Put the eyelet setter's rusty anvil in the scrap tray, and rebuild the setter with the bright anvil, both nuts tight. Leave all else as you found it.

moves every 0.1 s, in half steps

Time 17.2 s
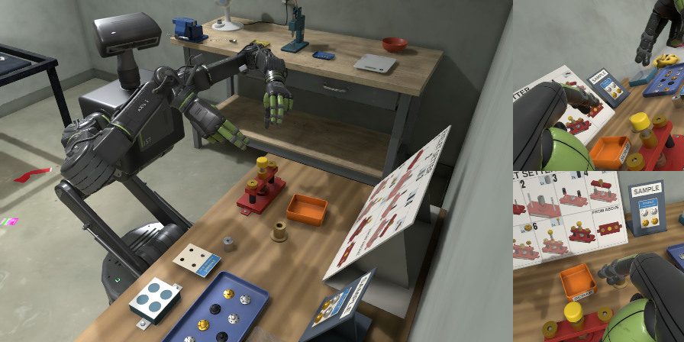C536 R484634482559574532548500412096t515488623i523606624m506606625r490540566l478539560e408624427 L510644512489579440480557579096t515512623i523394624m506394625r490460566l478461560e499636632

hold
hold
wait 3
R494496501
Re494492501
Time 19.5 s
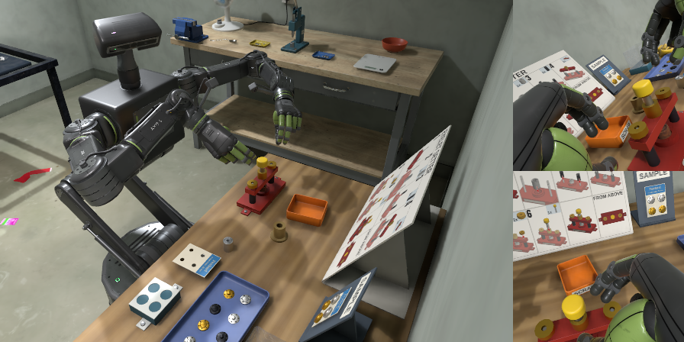C536 R492649481559574532547500412046t515517624i524579625m506578625r490541566l478539560e411633426 L517658511489579440480557579024t516471622i523432624m506432623r490460565l479461559e500643631

Rt500495500i500502500 Lt500504501i500498501m500497501r500500501
Lt499508502r500500501l500500501
hold
R514502495t500504500i500499500m500499500
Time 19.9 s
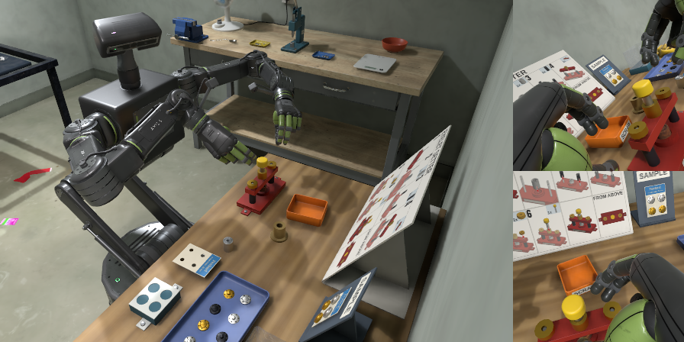C536 R492649481559574532547500412049t515515624i524579625m506579625r490541566l479539560e411633426 L517658511489579440480557579035t515478624i523428626m506428625r490460566l479461560e500643631

R537512488500498500500t501511499i500496500m500495499r500500499l500500499e511504506
R546520490t500504500i500498500m500498500r500499500l501500500
R533522500t501509499i499494500m500495499r500500498l500500498
R518522509t500495500i500499500m500500501r500500501l500500501
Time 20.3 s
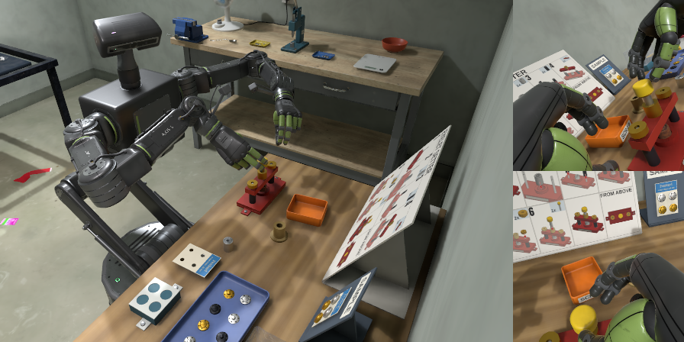C536 R501654480559574532548500412035t516524624i523574625m506575625r490540565l479539558e414635427 L517659511489579440479557579036t515479624i523428626m506427625r490460566l479461560e500643631

R513518510m500501500r500500501l500500501
R510514507t499508501i500490500m500490500
R505508504t500510501i500488500m500488500 L497496500
Rt500510500i500490500m500489500
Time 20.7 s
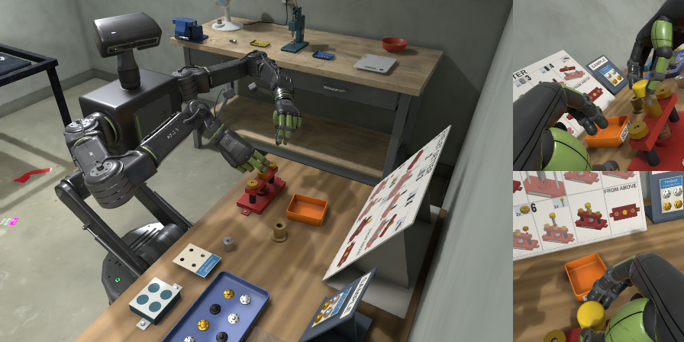C536 R503656481559574532548500412027t515525625i524567626m506567626r490540566l479539560e416637428 L517658511489579440479557579036t515479624i523428626m506427625r490460566l479461560e500643631

Rt500504498i500498499m500499499l500500499
Rt501513496i499496498m500497497r500500497l501500498
Rt502520493i498492497m500494496l501500497
Rt502519494m500492497r500500497
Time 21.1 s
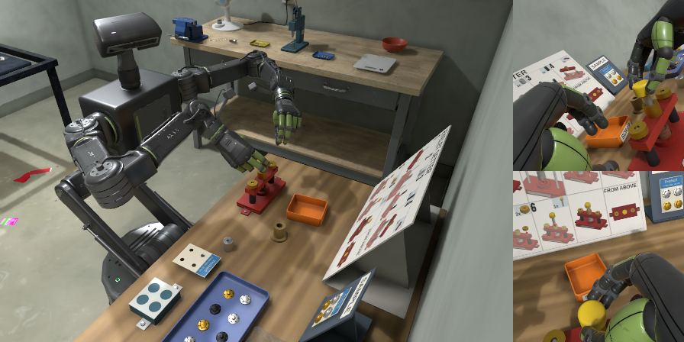C536 R503657481559574532548500412025t515528624i523568625m506567624r490540563l479539557e416637429 L517658511489579440479557579036t515479624i523428626m506427625r490460566l479461560e500643631

Ri499489497m500491497r500500497l501500497
Rr500500497
Rr500500497l500500498
Rr500500497l500500498
R497496500
Rr500501498l500501498
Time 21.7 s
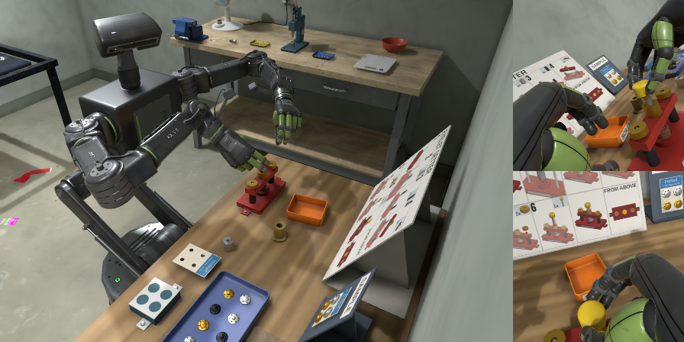C536 R503657481559574532548500412025t515528624i524567625m507567624r491540559l479539553e416637429 L517658511489579440479557579036t515479624i523428626m506427625r490460566l479461560e500643631

hold
R497498500
Rt502518495r499501499l500501499
R497494500 L497498498503500500500
R497476500 L491494488514498498500
R498458499r500501499l500501499 L487490477526496495500
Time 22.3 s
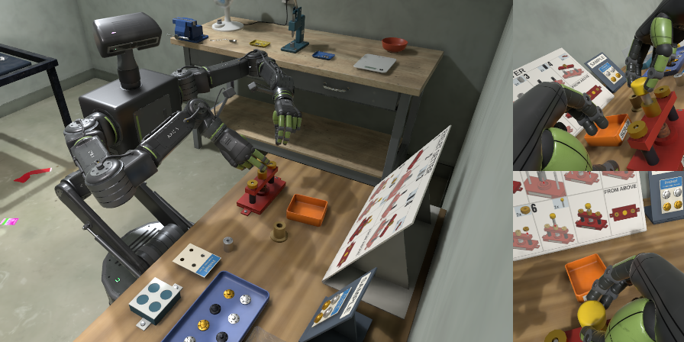C536 R503655481559574532548500412025t515527624i524567625m507567624r490541557l478541551e417636429 L517658510489582443479554582036t515479624i523428626m506427625r490460566l479461560e501641630

R497444498 L486486472534496496500e516438452
R496440499 L486486472535494494500e514434445
R497438500 L488488473535494494500e512442441
R498440499 L488488473535496494500e509444436
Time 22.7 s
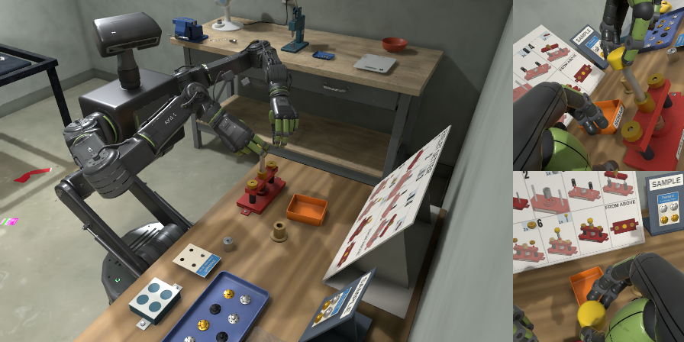C536 R503643481559574532548500412025t515527624i524567625m507567624r490542556l478542551e417629430 L514657505494594466478532592036t515479624i523428626m506427625r490460566l479461560e504628619

R503450487 L486488472535496494500
R505466471 L483488472535496494500
R511484443 L485490473535496494500
R519498416e465514476 L487490475531496496500
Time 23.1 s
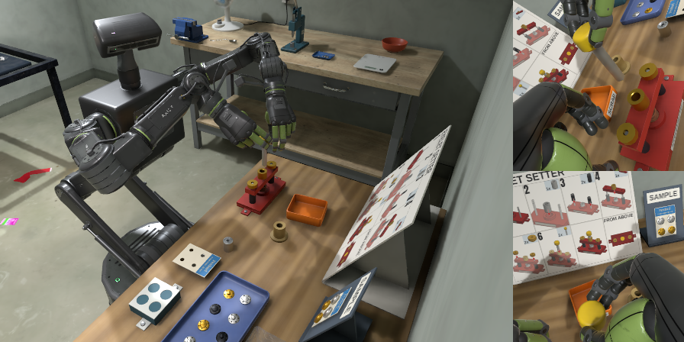C536 R504635477559574532548500412025t515527624i524567625m507567624r490542556l478542551e414628429 L512656500498599488477511597036t515479624i523428626m506427625r490460566l479461560e504617603

R521506403 L491492483520498497500
R521506400
R523506404
R521506410
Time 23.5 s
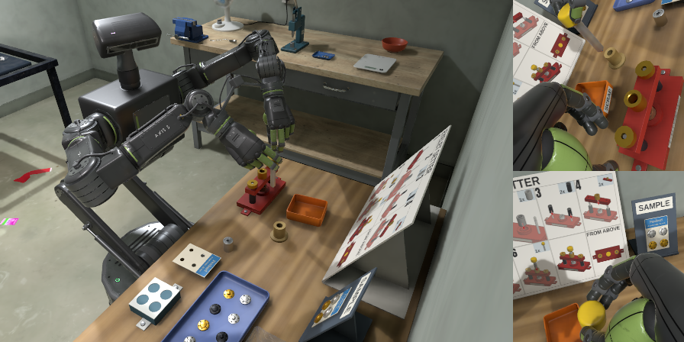C536 R510637453558574533548501412025t515527624i524567625m507567624r490542556l478542551e408632425 L511655498500600500476500597036t515479624i523428626m506427625r490460566l479461560e504613598

R517516425
R512528441 L497498500
R507542465
R502550484e486520492
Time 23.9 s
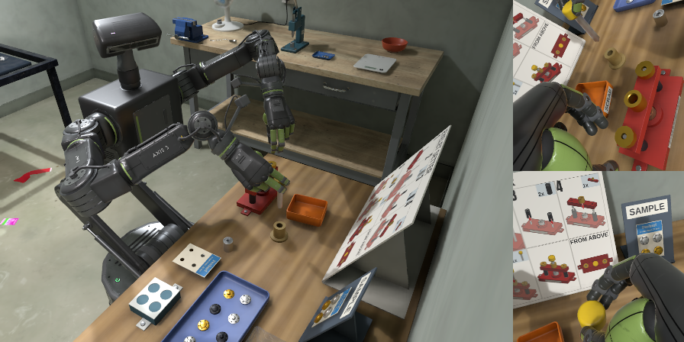C536 R513642440559574533548500412025t515527624i524567625m507567624r490542556l478542551e405638423 L511655498500600500476500597036t515479624i523428626m506427625r490460566l479461560e504613598

R499548494
R498542499
R499526502
hold
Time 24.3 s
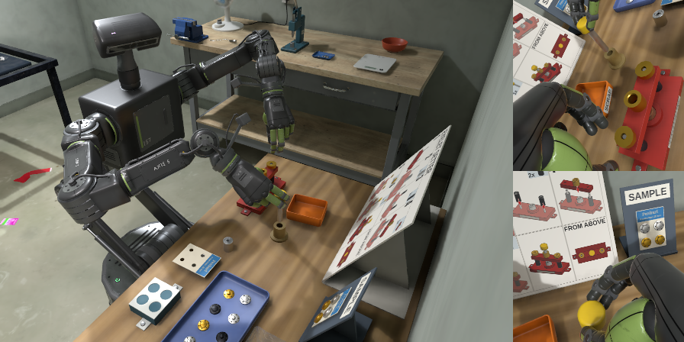C536 R513653438559574532548500412025t515527624i524567625m507567624r490542556l478542551e403641422 L511655498500600500476500597036t515479624i523428626m506427625r490460566l479461560e504613598

hold
R498496503
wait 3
R500498503 L499498504
hold
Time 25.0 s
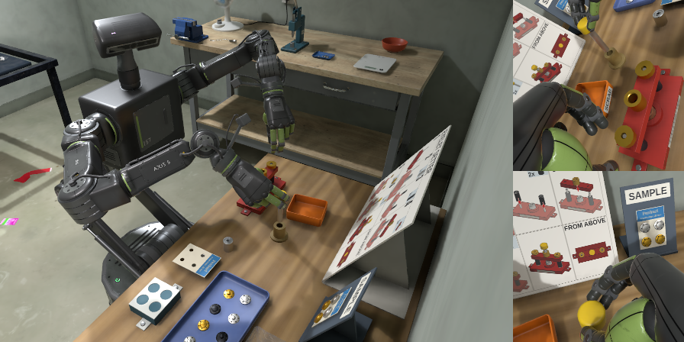C536 R513653439559574532548500412025t515527624i524567625m507567624r490542556l478542551e403641422 L511655498500600500476500597036t515479624i523428626m506427625r490460566l479461560e504613598

Rt503518495m499492498r500501500
hold
hold
R496504499
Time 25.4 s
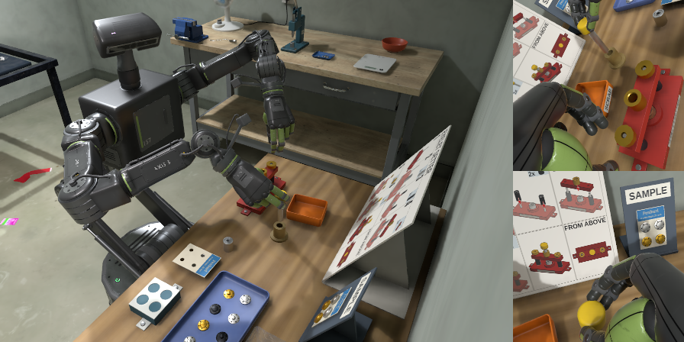C536 R513653439559574532548500412025t516527624i524567625m506567625r490543556l478542551e403641422 L511655498500600500476500597036t515479624i523428626m506427625r490460566l479461560e504613598

R494510498
R494516498
R497520500
R499522502
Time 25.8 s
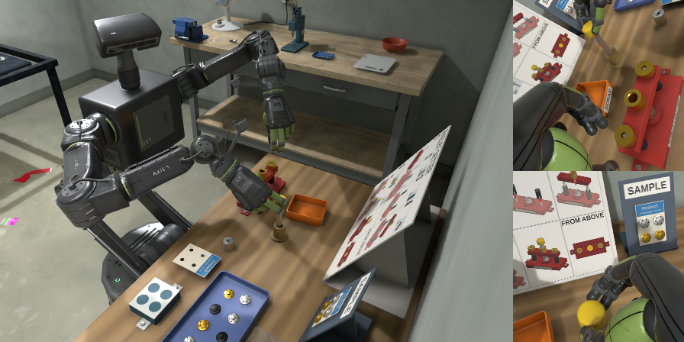C536 R513657438559574532548500412025t516527624i524567625m506567625r490543556l478542551e402643421 L511655498500600500476500597036t515479624i523428626m506427625r490460566l479461560e504613598

R498526503
R498536503
R499544504
R500530503t498517495i497486496m500497499
